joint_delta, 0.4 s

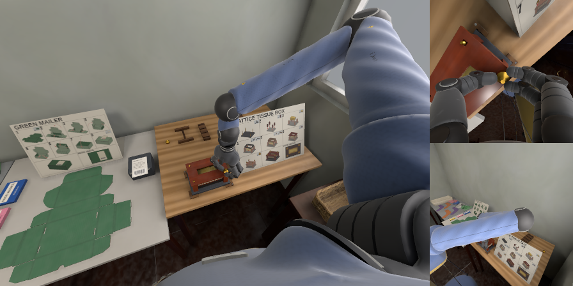R joints 103 44 -122 137 -67 -10 -40, 501 -212 927, 0 0 -100, -78 -62 0, 13, tips 0 -19 158, 15 18 160, -15 16 159. Torso joints 775. Base. Head -19 48. Camera 131 -32 1589, 63 -22 -75, -33 -94 0

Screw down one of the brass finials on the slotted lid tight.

R491509513499491502928487t500505498i500495498m500498498 T499 B500500500
